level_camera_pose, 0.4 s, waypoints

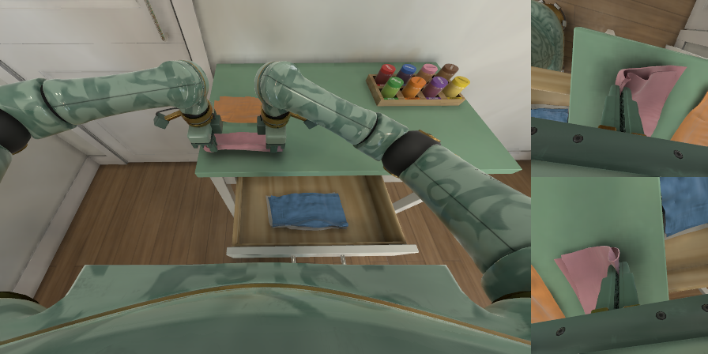R 25 426 328, 1 100 6, 0 6 -100, 2. L -155 424 329, 0 100 6, -2 -6 100, 2. Base. Head 0 62. Camera 1285, 0 88 47, 100 0 0
R506606332501600506500506400002 L461606332500600506498494600002 B500500500 E500500

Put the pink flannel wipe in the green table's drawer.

R507597331501600508501508400000 L462597331500600508497492600001
